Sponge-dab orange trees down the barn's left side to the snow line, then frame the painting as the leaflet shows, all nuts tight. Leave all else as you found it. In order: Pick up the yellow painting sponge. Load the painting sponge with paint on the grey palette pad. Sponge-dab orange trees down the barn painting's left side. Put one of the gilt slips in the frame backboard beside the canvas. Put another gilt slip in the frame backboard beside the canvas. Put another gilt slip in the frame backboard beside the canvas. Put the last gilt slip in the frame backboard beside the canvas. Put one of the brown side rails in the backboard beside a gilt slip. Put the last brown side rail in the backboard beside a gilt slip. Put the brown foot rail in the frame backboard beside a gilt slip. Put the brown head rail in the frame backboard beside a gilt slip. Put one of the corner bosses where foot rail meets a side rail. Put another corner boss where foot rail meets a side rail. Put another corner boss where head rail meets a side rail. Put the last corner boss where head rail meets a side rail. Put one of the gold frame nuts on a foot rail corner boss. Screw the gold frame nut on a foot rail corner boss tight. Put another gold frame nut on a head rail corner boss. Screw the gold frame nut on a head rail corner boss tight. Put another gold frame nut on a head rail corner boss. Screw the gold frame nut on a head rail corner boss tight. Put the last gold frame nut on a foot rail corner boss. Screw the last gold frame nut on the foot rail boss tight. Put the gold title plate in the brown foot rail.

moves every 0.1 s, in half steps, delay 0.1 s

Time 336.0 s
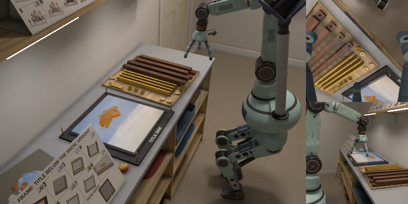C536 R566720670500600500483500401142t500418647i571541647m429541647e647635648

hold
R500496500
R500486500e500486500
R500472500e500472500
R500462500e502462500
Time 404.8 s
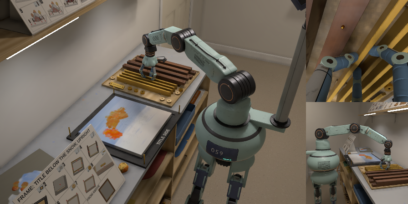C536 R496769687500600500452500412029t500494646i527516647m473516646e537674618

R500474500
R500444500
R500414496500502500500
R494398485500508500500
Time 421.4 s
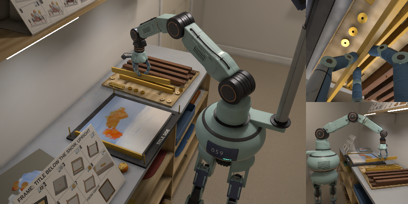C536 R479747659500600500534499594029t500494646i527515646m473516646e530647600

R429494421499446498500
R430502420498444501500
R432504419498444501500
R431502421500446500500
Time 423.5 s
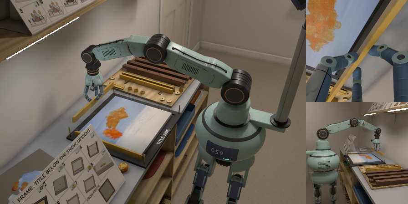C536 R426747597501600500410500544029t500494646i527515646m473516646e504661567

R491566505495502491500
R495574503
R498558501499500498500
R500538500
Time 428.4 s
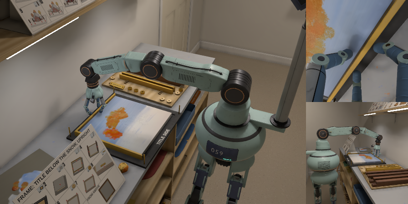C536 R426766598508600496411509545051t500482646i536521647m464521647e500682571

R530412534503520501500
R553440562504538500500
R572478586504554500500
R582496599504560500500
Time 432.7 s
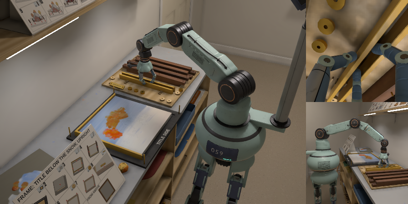C536 R488769671501600500547500588036t500493645i531518647m469517647e531662610

Rt500505499i496497500m505498500
Rt500506498i495495499m506497499
Rt500506497i494494498m506495499
Ri495493497m504494498
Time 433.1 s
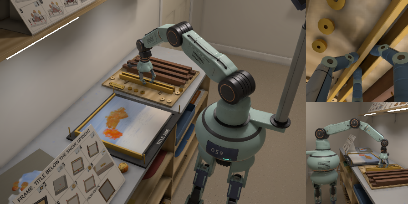C536 R488769671501600500547500588030t500495646i528517647m474517647e531662610

Ri495492497m502493498
Rt500505496i497492497m499493498
hold
hold
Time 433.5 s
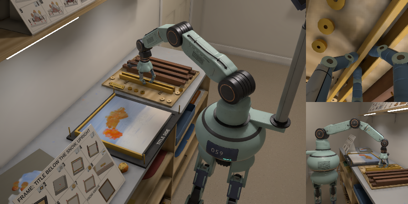C536 R488769671501600500547500588028t500494646i526516646m474516646e531662610

R500474500
R500446500500502500500
R504418498
R510406492500506500500
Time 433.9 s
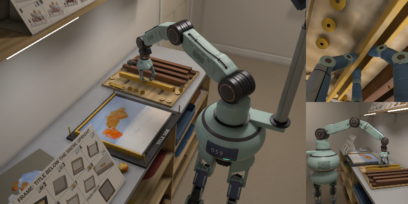C536 R488763671501600500548500588028t500493645i526515645m474515646e532659609

R528418480500524500500
R550444463500542500500
R563472456499550498500
R564494455497552499500
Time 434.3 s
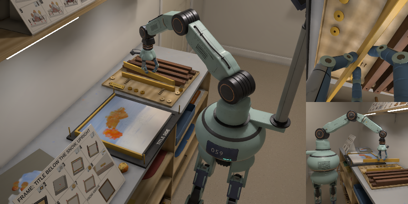C536 R494747666500600500563500578028t500493645i526515645m474515646e537643603

R563502454497554499500
R563502454499554498500
R563502454499552498500
R565502453500552500500
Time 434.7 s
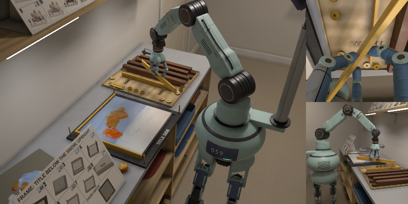C536 R509746656500600500588500547028t500493645i526515645m474515646e544631597

R566502454500554500500
R566502454499554498500
R565502453499552498500
R565502453499552498500
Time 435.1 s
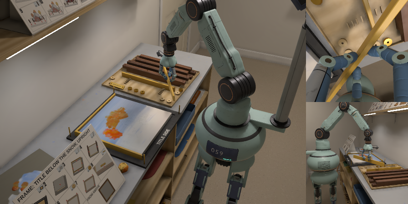C536 R525747644500600500600500502028t500493645i526515645m474515646e552620590

R563500456499552498500
R559502458499550498500
R550502463499542498500
R537500473499530498500
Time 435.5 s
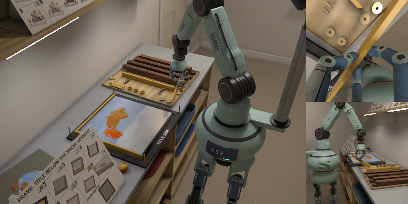C536 R537747635500600500595500468028t500493645i526515645m474515646e557616586

R518500488500514500500
hold
R500500500499500498500
hold
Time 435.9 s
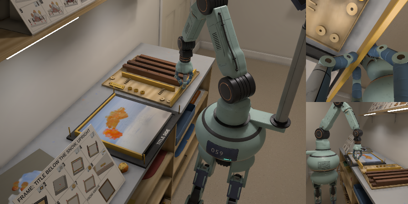C536 R542747632500600500589500455028t500493645i526515645m474515646e560614585

hold
B501500500
B506500500
B516500500
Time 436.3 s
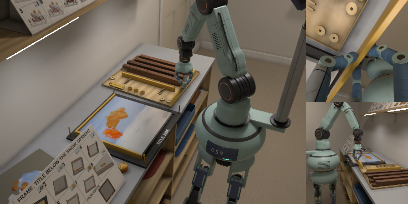C536 R542747632501600500589499455028t500493645i526515645m474515646e559614584

B527500500
B538500500
B547500500
B554500500
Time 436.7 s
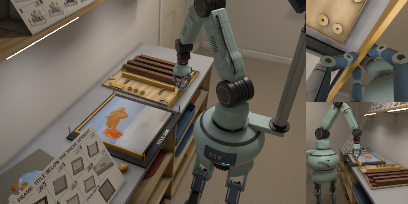C536 R538747622501600499589499455028t500493645i526515645m474515646e555614575

B559500500
B563500500
B565500500
B564500500
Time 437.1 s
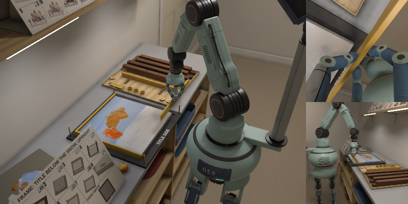C536 R527747598501600499589499455028t500493645i526515645m474515646e544614551

B562500500
B558500500
B554500500
B546500500
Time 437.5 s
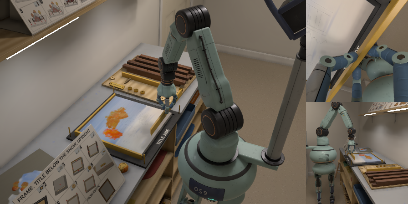C536 R515747573501600500589499455028t500493645i526515645m474515646e533614526

B536500500
B526500500
B516500500
hold
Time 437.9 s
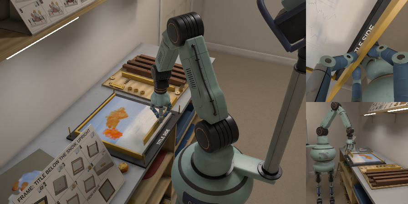C536 R508747557501600500589499455028t500493645i526515645m474515646e526614510

hold
hold
hold
hold
